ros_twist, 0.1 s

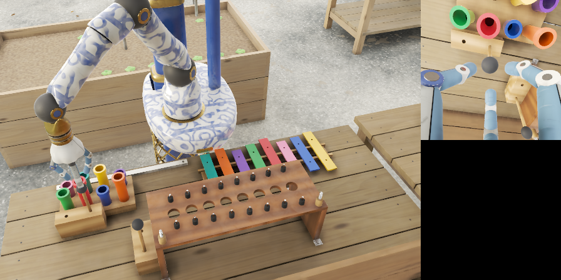R 345 -369 235, 1 0 -100, 30 95 1, 45, tips 0 -31 146, 27 15 147, -26 15 147. Base. Camera 1166 -155 1040, -72 17 -67, 25 97 -3

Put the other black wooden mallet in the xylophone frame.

twist: {linear: {x: 0.006, y: 0.001, z: -0.077}, angular: {x: 0.00, y: 0.00, z: 0.00}}
gripper: {position: 0.045}
thumb: {thumb_x: 0.000, thumb_y: 0.000, thumb_z: 0.000}
index: {index_x: 0.000, index_y: 0.000, index_z: 0.000}
middle: {middle_x: 0.000, middle_y: 0.000, middle_z: 0.000}
cmd_vel: {linear: {x: 0.000, y: 0.000}, angular: {z: 0.00}}
